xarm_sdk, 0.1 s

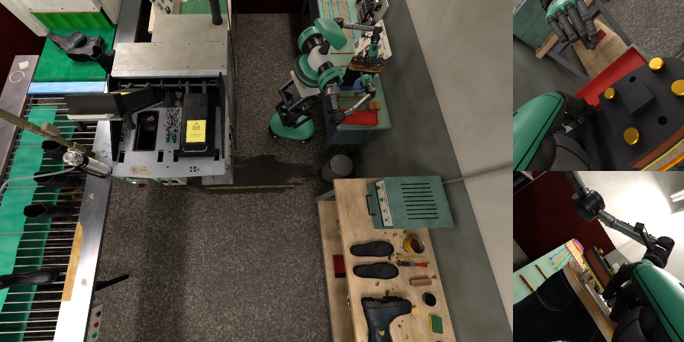R 348 -223 1066, 39 49 -78, 2 84 54, 34, tips 15 13 110, 15 80 111, 6 44 74, -10 40 66, -21 39 60. L 471 -70 1072, 6 -4 -100, 37 93 -1, 82, tips 15 -1 125, 21 -97 126, 4 -98 126, -12 -100 121, -28 -96 106. Base. Camera -873 -1035 2448, 10 25 -96, 94 -33 1
right.set_servo_cartesian([348.2, -223.0, 1066.3, 145.4, 18.5, 166.3])
right.set_gripper_position(302)
right.move_thumb(14.7, 12.9, 109.9)
right.move_index(15.1, 80.3, 110.7)
right.move_middle(6.2, 43.6, 73.9)
right.move_ring(-9.7, 40.2, 66.2)
right.move_little(-21.1, 39.4, 59.7)
left.set_servo_cartesian([471.1, -69.7, 1072.1, -179.3, 4.0, 158.5])
left.set_gripper_position(724)
left.move_thumb(14.7, -0.6, 125.4)
left.move_index(21.0, -96.6, 126.4)
left.move_middle(3.9, -98.2, 125.8)
left.move_ring(-12.4, -100.1, 121.4)
left.move_little(-28.1, -95.8, 106.3)
base.move(0.0, 0.0, 0.0)

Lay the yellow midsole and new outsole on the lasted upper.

right.set_servo_cartesian([347.7, -222.9, 1066.6, 145.4, 18.6, 166.3])
right.set_gripper_position(305)
right.move_thumb(14.8, 12.9, 109.8)
right.move_index(15.1, 80.9, 110.7)
right.move_middle(6.3, 43.2, 73.7)
right.move_ring(-9.8, 40.1, 65.9)
right.move_little(-20.8, 39.4, 59.8)
left.set_servo_cartesian([470.4, -68.9, 1068.8, -179.3, 4.1, 158.4])
left.set_gripper_position(590)
left.move_thumb(14.9, -29.3, 124.5)
left.move_index(21.1, -80.9, 127.7)
left.move_middle(4.0, -91.3, 126.2)
left.move_ring(-12.2, -94.2, 122.2)
base.move(0.1, 0.0, 0.0)
